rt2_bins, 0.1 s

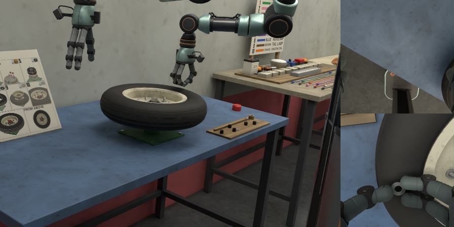R 407 -414 170, 0 0 -100, 55 84 0, 8, tips 0 -13 129, 12 12 131, -12 12 131. L 638 90 315, 0 0 -100, 0 -100 0, 126, tips 0 75 145, 12 -74 147, -12 -74 147. Base. Camera 242 1267 528, 12 -96 -27, -99 -15 9

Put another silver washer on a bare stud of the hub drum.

0 145 138 128 128 128 125 255 128 128 128 128 128 128 128 128 128 128 128 128 128 128 128 0 128 128 128 128 128 128 128 128 128 128 128 128
